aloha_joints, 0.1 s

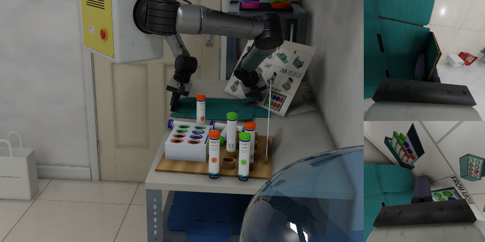R joints 82 15 -124 84 35 -44 47, 610 -37 904, 60 15 -79, 72 -54 44, 0. L joints 76 29 -123 119 73 -72 -33, 293 136 884, -23 17 -96, -74 61 29, 5. Torso joints 448. Base. Camera -741 -1607 1528, 49 80 -34, 85 -52 0
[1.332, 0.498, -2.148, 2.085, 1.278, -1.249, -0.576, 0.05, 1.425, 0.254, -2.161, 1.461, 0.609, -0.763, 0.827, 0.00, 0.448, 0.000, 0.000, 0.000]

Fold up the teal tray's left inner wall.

[1.310, 0.529, -2.180, 2.154, 1.238, -1.266, -0.495, 0.00, 1.420, 0.251, -2.166, 1.439, 0.618, -0.769, 0.826, 0.05, 0.448, 0.000, 0.000, 0.000]
